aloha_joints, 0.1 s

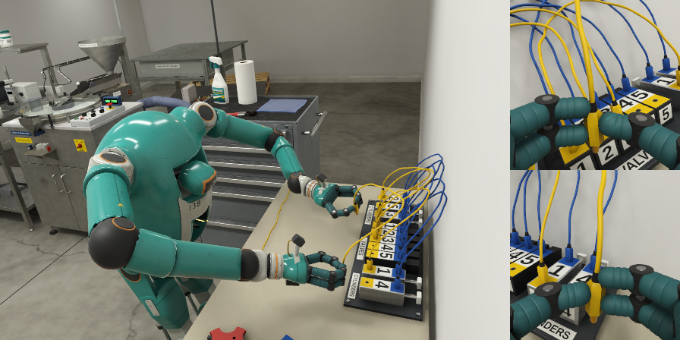R joints 85 71 -100 108 142 38 35, 628 -189 120, 90 41 -18, 43 -89 13, 5, tips 0 -11 129, 12 10 131, -12 11 131. L joints 51 52 -58 107 143 34 -10, 612 100 114, 90 -44 -2, -43 -85 -32, 6, tips 0 11 129, 12 -11 130, -12 -12 130. Torso joints 468. Base. Camera 763 -923 737, -38 82 -43, 92 37 -10
[0.892, 0.913, -1.007, 1.859, 2.502, 0.600, -0.169, 0.04, 0.000, 0.011, 0.129, 0.012, -0.011, 0.130, -0.012, -0.012, 0.130, 1.477, 1.233, -1.744, 1.878, 2.480, 0.662, 0.617, 0.04, 0.000, -0.011, 0.129, 0.012, 0.010, 0.131, -0.012, 0.011, 0.131, 0.468, 0.000, 0.000, 0.000]

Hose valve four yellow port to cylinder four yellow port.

[0.961, 0.682, -1.033, 1.812, 2.639, 0.926, -0.260, 0.00, 0.000, -0.006, 0.117, 0.012, 0.003, 0.121, -0.012, 0.004, 0.121, 1.459, 1.146, -1.727, 1.829, 2.495, 0.725, 0.600, 0.00, 0.000, 0.005, 0.118, 0.012, -0.003, 0.123, -0.012, -0.004, 0.123, 0.468, 0.000, 0.000, 0.000]
